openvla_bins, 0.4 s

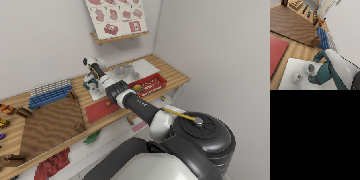R -345 -22 737, -2 67 75, -98 14 -15, 52, tips 15 13 125, 24 80 126, 6 79 125, -10 40 66, -22 39 60. Base. Camera 608, 2 -66 -75

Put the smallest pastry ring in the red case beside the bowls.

128 140 143 128 128 128 116 128 130 128 128 125 128 128 126 128 128 128 128 128 128 128 128 128 128
